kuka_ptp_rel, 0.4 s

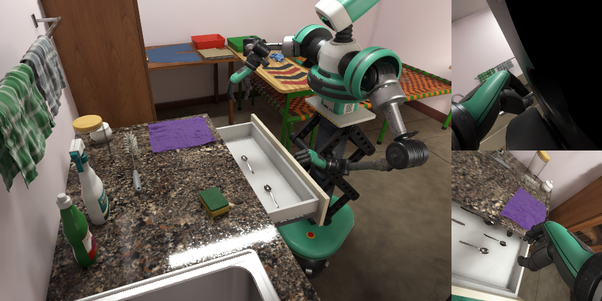R joints 82 48 -69 128 56 -97 78, 434 -99 286, -5 3 -100, 100 -8 -5, 38, tips 15 20 124, 21 73 125, 4 74 126, -13 73 122, -27 76 109. L joints 10 57 -93 108 -110 -77 134, 250 108 35, 81 -37 -46, -42 19 -89, 1, tips 16 -39 123, 16 -58 125, 4 -53 125, -13 -52 121, -27 -54 110. Torso joints 292. Base. Camera 864 1004 826, -26 -78 -57, -95 32 -1

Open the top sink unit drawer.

R: PTP_REL {A1 -0.01, A2 -0.03, A3 -0.02, A4 -0.10, A5 -0.01, A6 0.04, A7 -0.05}
R: GRIP(37.8)
L: GRIP(0.0)
SET_base({forward -21.8, left 0.0, turn_left 0.11})
